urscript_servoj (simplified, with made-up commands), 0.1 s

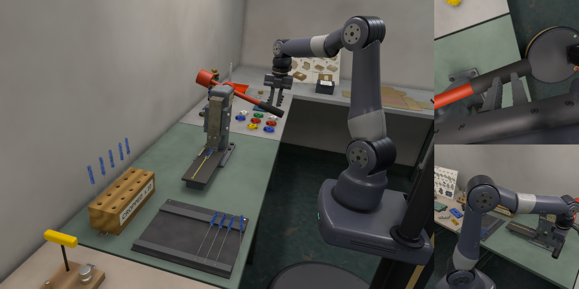R joints 44 27 76 1 76 48, 392 -319 223, 2 0 -100, -100 3 -2, 18. Torso joints 462. Base. Camera 330 963 660, 20 -87 -46, -96 -26 6
servoj([0.7720, 0.4691, 1.3299, 0.0131, 1.3261, 0.8294])
rq_move(214)
set_torso([0.462])
set_base([0.000, 0.000, 0.0000])

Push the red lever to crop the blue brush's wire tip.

servoj([0.7646, 0.4957, 1.3496, 0.0015, 1.2908, 0.8409])
set_base([0.000, 0.000, 0.0005])
